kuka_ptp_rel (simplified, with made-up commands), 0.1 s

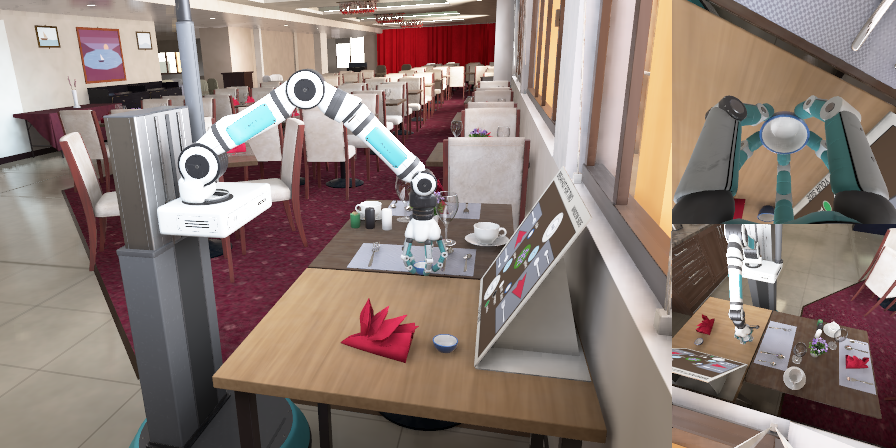R joints -14 52 84 0 44 43, 656 143 63, 0 0 -100, 87 -50 0, 50, tips 0 -33 146, 32 -11 146, 20 27 146, -19 26 146, -31 -10 146. Torso joints 674. Base. Camera 845 -1311 659, -28 91 -30, 96 28 -4

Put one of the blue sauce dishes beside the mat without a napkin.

PTP_REL {A1 -2.31, A2 -0.35, A3 0.70, A4 0.00, A5 -0.35, A6 2.31}
GRIP(35.0)
